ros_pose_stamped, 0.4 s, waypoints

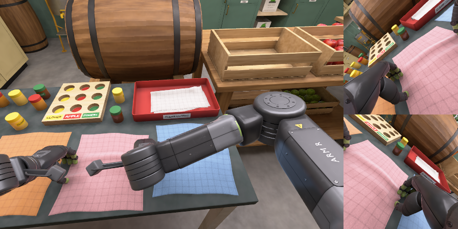R 373 70 19, 0 3 -100, 100 7 0, 21, tips 15 29 124, 21 64 125, 4 64 126, -13 65 122, -27 67 110. L 364 300 18, 1 -3 -100, -100 3 -1, 45, tips 15 -17 124, 21 -77 125, 4 -77 125, -13 -78 122, -28 -79 109. Base. Head -3 42. Camera 114 -2 518, 69 -4 -73, -5 -100 1
right_pose: {position: {x: 0.3727, y: 0.0702, z: 0.0191}, orientation: {x: -0.683, y: -0.731, z: -0.010, w: 0.008}}
right_gripper: {position: 0.0208}
right_thumb: {thumb_x: 0.0150, thumb_y: 0.0285, thumb_z: 0.1240}
right_index: {index_x: 0.0208, index_y: 0.0643, index_z: 0.1254}
right_middle: {middle_x: 0.0039, middle_y: 0.0643, middle_z: 0.1255}
right_ring: {ring_x: -0.0128, ring_y: 0.0652, ring_z: 0.1219}
right_little: {little_x: -0.0275, little_y: 0.0670, little_z: 0.1096}
left_pose: {position: {x: 0.3637, y: 0.2997, z: 0.0181}, orientation: {x: 0.698, y: -0.716, z: 0.013, w: 0.005}}
left_gripper: {position: 0.0448}
left_thumb: {thumb_x: 0.0151, thumb_y: -0.0171, thumb_z: 0.1245}
left_index: {index_x: 0.0211, index_y: -0.0770, index_z: 0.1251}
left_middle: {middle_x: 0.0039, middle_y: -0.0768, middle_z: 0.1253}
left_ring: {ring_x: -0.0126, ring_y: -0.0778, ring_z: 0.1219}
left_little: {little_x: -0.0279, little_y: -0.0792, little_z: 0.1088}
base: {forward: 0.0000, left: 0.0000, turn_left: 0.000}
head: {pan: -0.052, tilt: 0.734}

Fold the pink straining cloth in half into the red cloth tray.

right_pose: {position: {x: 0.3724, y: 0.0697, z: 0.0132}, orientation: {x: -0.683, y: -0.730, z: -0.010, w: 0.008}}
right_gripper: {position: 0.0207}
right_thumb: {thumb_x: 0.0151, thumb_y: 0.0284, thumb_z: 0.1239}
right_index: {index_x: 0.0208, index_y: 0.0645, index_z: 0.1255}
right_middle: {middle_x: 0.0039, middle_y: 0.0645, middle_z: 0.1256}
right_ring: {ring_x: -0.0128, ring_y: 0.0651, ring_z: 0.1219}
right_little: {little_x: -0.0274, little_y: 0.0669, little_z: 0.1095}
left_pose: {position: {x: 0.3646, y: 0.2996, z: 0.0129}, orientation: {x: 0.698, y: -0.716, z: 0.014, w: 0.005}}
left_gripper: {position: 0.0449}
left_thumb: {thumb_x: 0.0151, thumb_y: -0.0174, thumb_z: 0.1247}
left_index: {index_x: 0.0211, index_y: -0.0773, index_z: 0.1254}
left_ring: {ring_x: -0.0126, ring_y: -0.0776, ring_z: 0.1219}
left_little: {little_x: -0.0279, little_y: -0.0793, little_z: 0.1087}
base: {forward: -0.0001, left: 0.0001, turn_left: 0.000}
